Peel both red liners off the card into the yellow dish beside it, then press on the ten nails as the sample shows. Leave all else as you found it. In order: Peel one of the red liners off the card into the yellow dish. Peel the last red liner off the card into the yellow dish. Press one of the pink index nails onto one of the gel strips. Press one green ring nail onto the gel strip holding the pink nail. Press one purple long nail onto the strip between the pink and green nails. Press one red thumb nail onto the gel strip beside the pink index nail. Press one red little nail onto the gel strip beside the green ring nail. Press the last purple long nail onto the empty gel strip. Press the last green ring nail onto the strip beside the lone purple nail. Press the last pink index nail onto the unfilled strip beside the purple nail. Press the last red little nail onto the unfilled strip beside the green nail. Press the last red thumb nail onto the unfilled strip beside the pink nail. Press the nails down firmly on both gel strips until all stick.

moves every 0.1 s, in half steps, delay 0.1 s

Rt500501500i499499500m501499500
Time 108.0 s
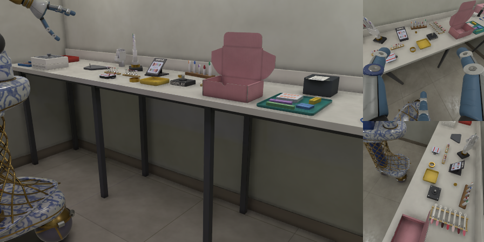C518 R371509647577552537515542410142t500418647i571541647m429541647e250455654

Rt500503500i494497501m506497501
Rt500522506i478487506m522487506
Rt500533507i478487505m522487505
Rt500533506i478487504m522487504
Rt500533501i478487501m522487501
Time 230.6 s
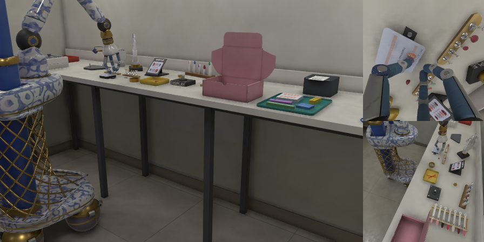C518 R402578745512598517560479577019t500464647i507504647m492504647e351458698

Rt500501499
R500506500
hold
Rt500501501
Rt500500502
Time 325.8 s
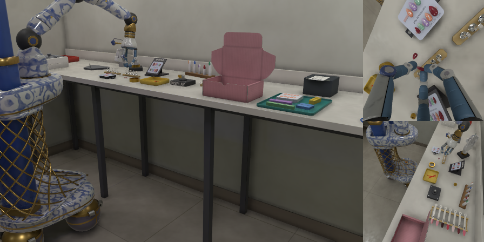C518 R417571743492598483545519587012t500476647i508505648m492505647e363471708

R399504499514516494500
R402504498514516494500
R419506491512514495500
R436510484511510497500
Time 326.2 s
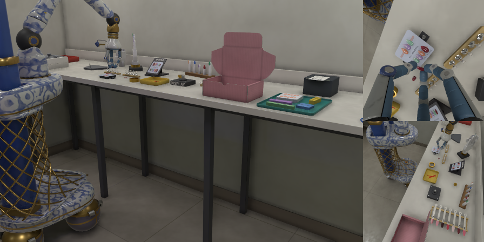C518 R396573743497600494556507583012t500476647i508505648m492505647e350460701

R455514479508508497500
R470516475506508497500
R483512480
R490508485503504499500
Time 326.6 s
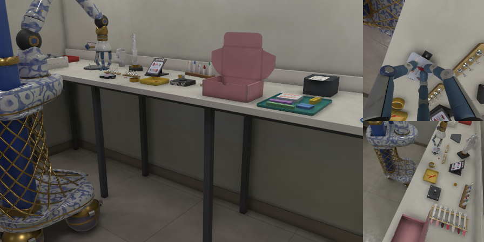C518 R388576738499600500561501579012t500476647i508505648m492505647e346456697

R495504493
hold
R500500500
hold
hold
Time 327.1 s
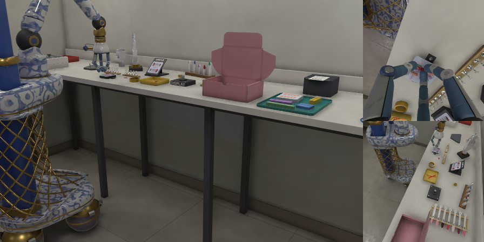C518 R387576737500600501562500578012t500476647i508505648m492505647e345456697

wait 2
R500506500
R500512500
R500514500
R500512500
R500510500
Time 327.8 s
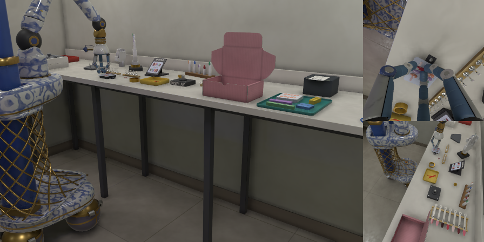C518 R387579737500600501562500578012t500476647i508505648m492505647e347457698

R500506500
hold
hold
R500500500t500499499i501499499
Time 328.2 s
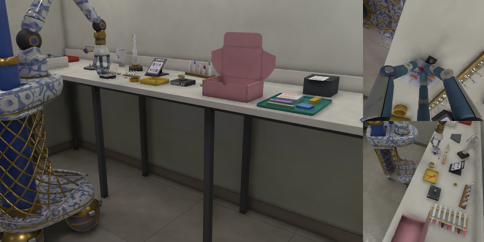C518 R387580737499600501562500578012t500476647i508505648m492505647e347457698

Rt500499500i501499500
Rt500499500
Rt500498500i499498499m501499499
Ri499499499
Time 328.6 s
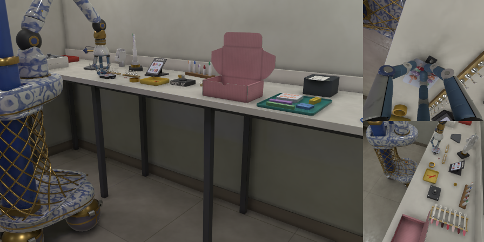C518 R387580737500600501562500578013t500474647i509505648m493504647e347457698

hold
Rt500498500i498500499
hold
Rt500498500
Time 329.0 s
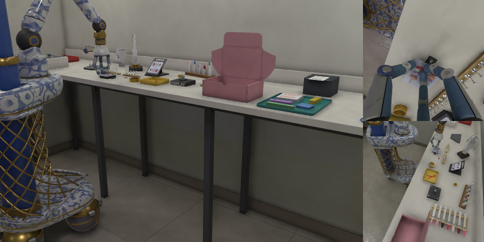C518 R387580737500600501562500578014t500472647i508504647m493504646e347457698

Rt500498500i499500500
hold
hold
R500494500
R500490500
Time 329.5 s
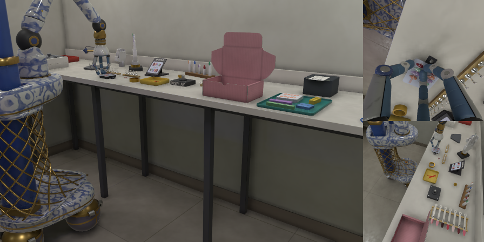C518 R387580737499600501562500578015t500470647i508504647m493504646e347457698

R500490500
hold
R500498500
hold
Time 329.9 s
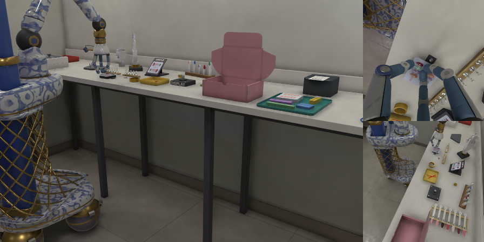C518 R387578737500600501562500578015t500470647i508504647m493504646e346456698

hold
R504496502505500496500
R505492507511500492500
R507494513518500487500
R510498515523500483500
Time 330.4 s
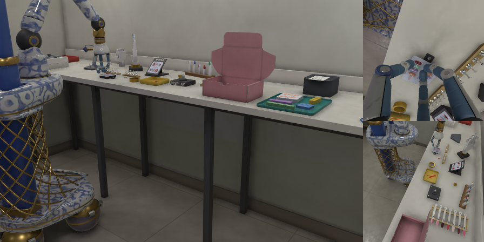C518 R388577739505600508562491578015t500470647i508504647m493504646e345455695

R508504511519500485500
R505506507512500490500
R503508504
R501506503
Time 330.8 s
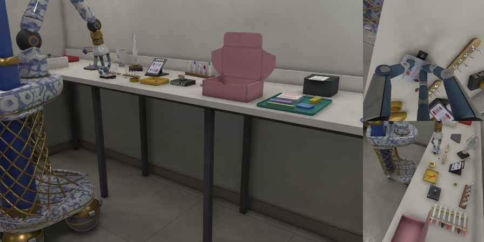C518 R389578741512598517561479577015t500470646i508504647m493504646e344454693

hold
hold
R501506503t500500501
Rt500501500
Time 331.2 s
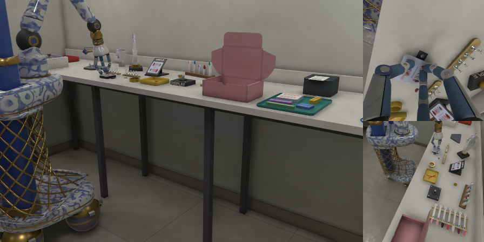C518 R389578741512598517561479577015t500470646i508504647m493504646e344454694

hold
Rt500499500
R500504500
Rt500497501
hold
Rt500495502
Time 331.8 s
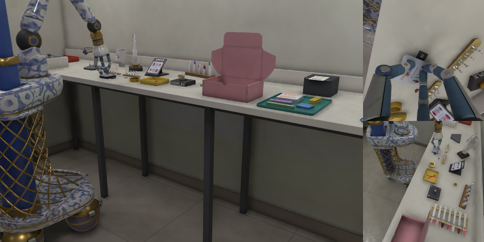C518 R389579741512598517561479577014t500472646i508504647m493504646e344454694

R500500500t500494502
R500490500
R500480500t500494502
R509472500t500498501
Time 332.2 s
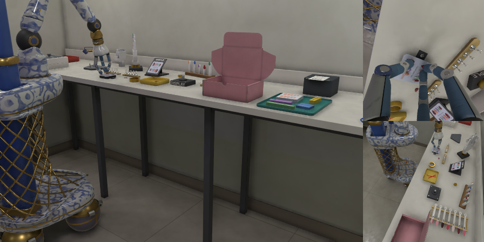C518 R389577741512598517561479577017t500466648i508504647m493504646e343454693

R521470499500502500500t500502499
R526478498498514504500t500503499
R528490499497528505500t500503499
R532496499496534507500
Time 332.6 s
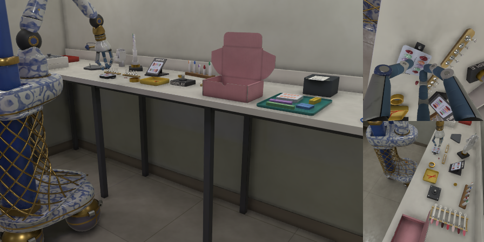C518 R395572741512598514571482568016t500469647i508504647m493504646e343454692

R537496499496536507500
R544498498497536505500t500501500
R546498499497536505500
R547498497496536507500
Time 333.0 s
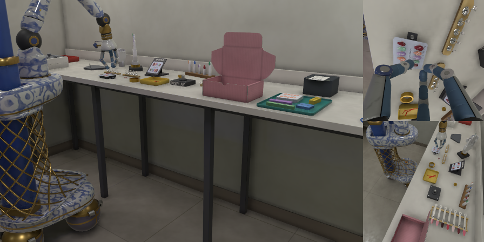C518 R403572740510599510585486550015t500470647i508504647m493504646e347456697

R545498496498536508500
R547498497499534506500
R546500499497534505500
R541500499497536505500
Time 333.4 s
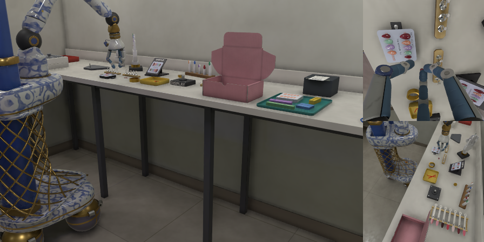C518 R413571740506600506596492527015t500470647i508504647m493504646e353461701

R536500501497534505500
R535502502497532505500
R535506507497530505500
R531512514497530505500
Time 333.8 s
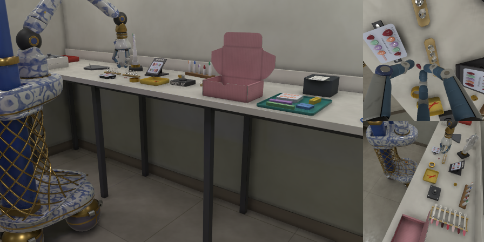C518 R420572740503600502600497503015t500470647i508504647m493504646e358466706

R526514520497530505500
R518512518498522504500
R511508513499514502500
R506504505500508500500
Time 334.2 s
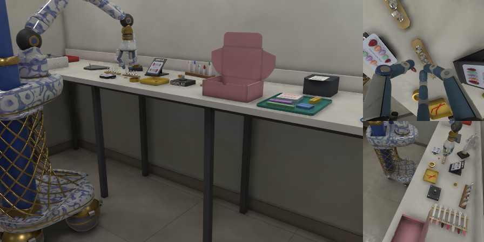C518 R424574744500600500599500487015t500470647i508504647m493504646e362471710

R503504504500504500500
hold
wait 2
Ri503502500m497502500
hold
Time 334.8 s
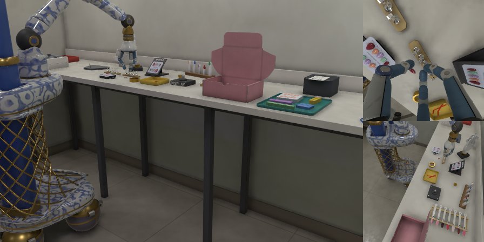C518 R424575744500600500599501485016t500470647i508505647m493504646e362472711

hold
hold
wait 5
R500506500
R501512498
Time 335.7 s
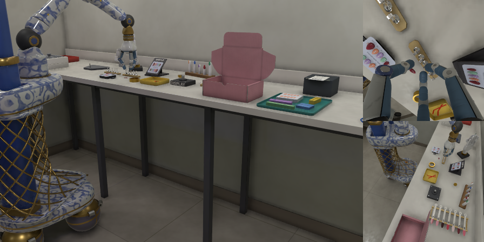C518 R424575744500600500599500485020t500470647i511506647m490505646e362472711

R501514498
R500514500
hold
Ri499499499
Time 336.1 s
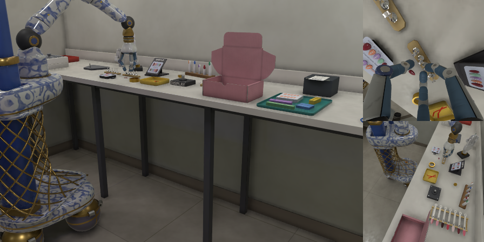C518 R424578744499600500599501485020t500470647i511506647m490506647e363473712

hold
Rm500501500
Ri499500500m502500500
Ri498500500
Rm502500500
Ri498500500
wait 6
R501500498500488500500
R501500498500476500500
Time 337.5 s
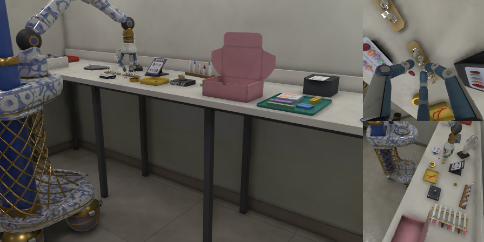C518 R424578744500600500599500486020t500470647i511506648m490506647e363473711

R501500498500472500500
R501500498500472500500
R500500500500470500500
R498500499500470500500
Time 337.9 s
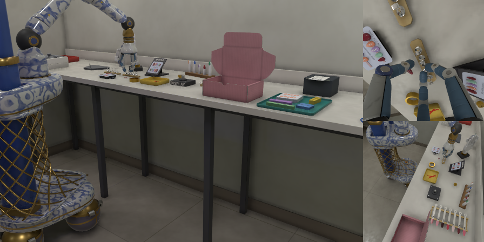C518 R425578744500600500600500506020t500470647i511507648m490505647e364473710

R501500498500472500500i499499500m501501500
R501500498502472501500i499498500
R501500498502472501500
R500500500500470500500i499497499
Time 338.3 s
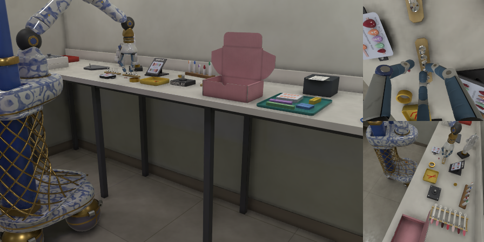C518 R425578744500600501596500527020t500470647i511507648m490504647e365472708

R500500500500470500500i498497499
R500500500500474500500
R500500500500484500500m501501500
hold
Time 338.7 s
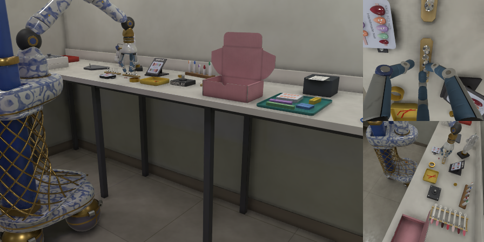C518 R425578744500600501589500546021t500470647i511506649m489504647e366472707

hold
hold
hold
hold
Ri493495497m508501498
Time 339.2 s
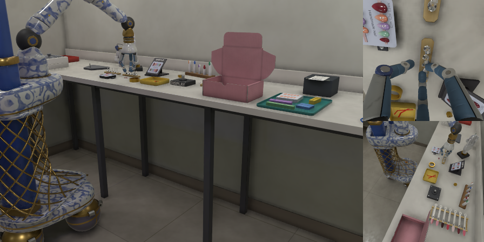C518 R425578744500600501589500546021t500470647i511506649m489504647e366472707

hold
Rm509501497
Rm510501496
Ri494496496
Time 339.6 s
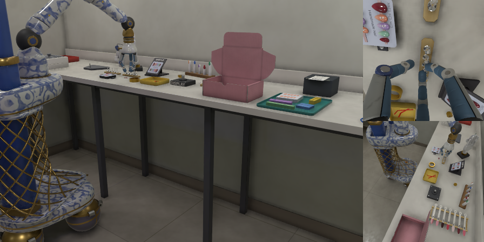C518 R425578744500600501589500546019t500470647i511506649m491502647e366472707

hold
hold
hold
hold
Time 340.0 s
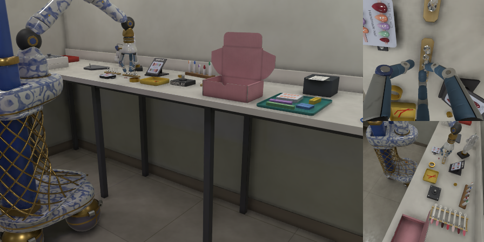C518 R425578744500600501589500546018t500470647i511506648m492502646e366472707

R500498500500496500500
R500498500500492500500
R500498500500492500500
R500500500500494500500
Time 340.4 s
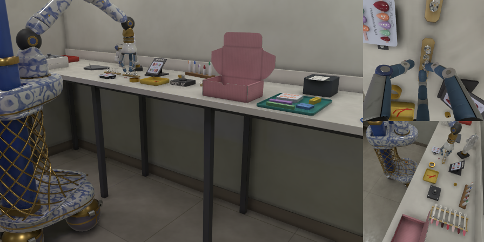C518 R425578743500600501587500550018t500470647i512506648m493502646e366472707

R500500500500496500500
hold
hold
Ri499501499m497502500
Ri500502499
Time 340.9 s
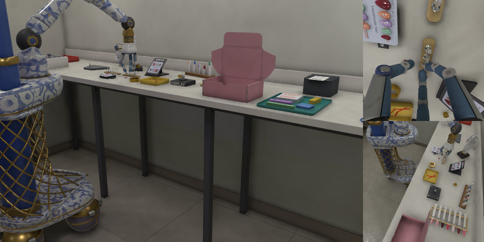C518 R425578743500600501586500551018t500470647i512506648m493502645e366472707

Ri500503499m497502500
Ri499502499m497503500
Ri497499498
Ri498498499m497503500
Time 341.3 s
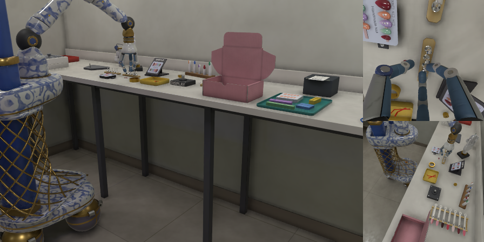C518 R425578744500600501586500551022t500470647i511509647m489504645e366472707

hold
Ri498495499m498502501
Ri499498500m498501502
Ri500499500m500500501
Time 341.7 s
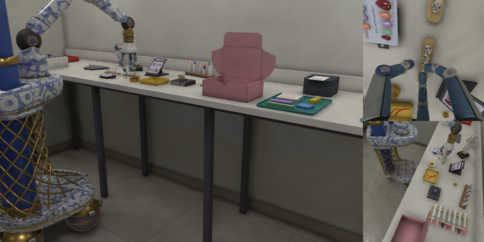C518 R425578744500600501586500551021t500470647i510505646m487505645e366472707

Rm500500501
Rm501501500
hold
hold
